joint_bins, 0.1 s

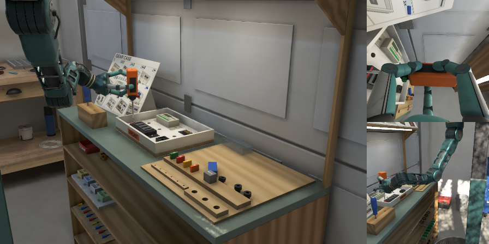R joints -63 32 71 -50 -82 104, 515 337 1040, 87 -50 -3, -22 -43 87, 41, tips 0 -23 149, 18 10 148, -37 21 153. Torso joints 715. Base. Camera -148 -1057 1389, 52 79 -32, 83 -56 -1

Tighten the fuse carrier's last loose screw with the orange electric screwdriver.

128 127 126 127 130 130 45 128 127 128 129 128 128 127 128 128 128 128 128 128
